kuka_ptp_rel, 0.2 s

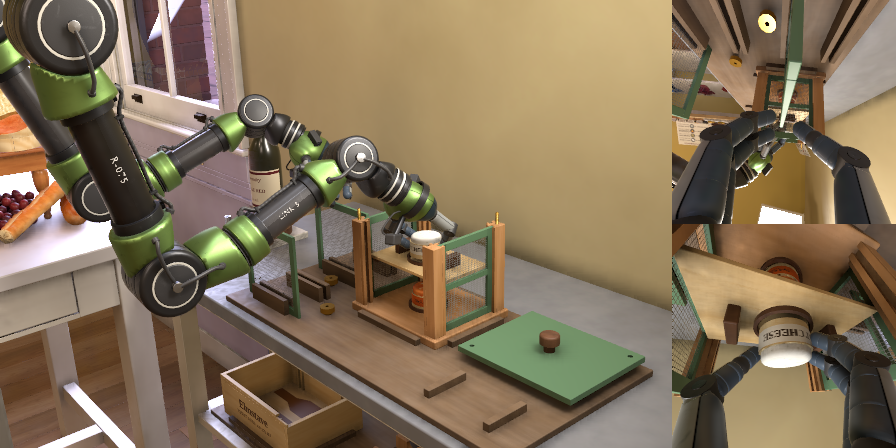R joints 4 8 107 -20 -66 -107, 651 -249 158, 55 28 -79, -46 89 -1, 51, tips 0 -33 145, 12 36 147, -12 33 147. L joints -8 16 96 32 -60 -153, 630 -12 191, 3 -77 -64, 100 4 0, 18, tips 0 18 145, 12 -17 146, -12 -17 147. Torso joints 709. Base. Camera -236 -1290 688, 52 78 -34, 82 -57 -6

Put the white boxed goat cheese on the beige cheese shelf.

R: PTP_REL {A1 -0.11, A2 -0.16, A3 -0.66, A4 -0.22, A5 0.73, A6 0.41}
R: GRIP(35.8)
R: SET_thumb({thumb_x 0.0, thumb_y -5.4, thumb_z 1.5})
R: SET_index({index_x 0.0, index_y 4.5, index_z 1.4})
R: SET_middle({middle_x 0.0, middle_y 4.0, middle_z 0.7})
L: PTP_REL {A1 -0.04, A2 -0.34, A3 -1.62, A4 0.64, A5 1.65, A6 -1.23}
L: GRIP(10.4)
L: SET_thumb({thumb_x 0.0, thumb_y -4.5, thumb_z 0.0})
L: SET_index({index_x 0.0, index_y 4.9, index_z 0.0})
L: SET_middle({middle_x 0.0, middle_y 4.7, middle_z 0.0})
